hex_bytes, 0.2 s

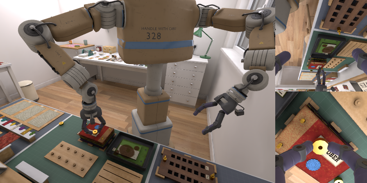R -206 482 471, 0 100 0, -94 0 -34, 19, tips 0 -19 146, 0 16 146. L 268 365 417, -57 82 5, -9 0 -100, 95, tips 0 56 146, 0 -55 147. Base. Camera 560, 1 48 88, 100 -1 0

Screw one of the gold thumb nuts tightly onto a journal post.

93C7167FA7FD800509F808008008008008008008008008008008008003F0800800800800800800800800800
